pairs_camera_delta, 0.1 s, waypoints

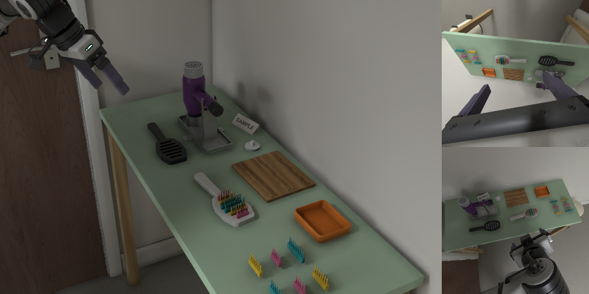R -237 -131 1121, 48 67 57, -63 -20 75, 110. Base. Camera 829, 0 -84 -54

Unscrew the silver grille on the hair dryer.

position x=+16 y=-20 z=+21 rotation rx=+10.0 ry=+2.6 rz=-2.9
